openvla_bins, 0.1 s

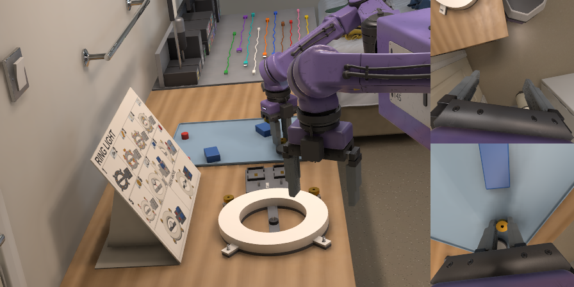R 188 -13 2026, 11 90 42, 86 -30 41, 25. L 180 80 1195, 11 90 41, 87 11 -48, 94. Base. Camera 868, -12 -90 -41

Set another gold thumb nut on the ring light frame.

126 121 124 128 127 128 43 128 128 128 128 128 128 255 128 128 128
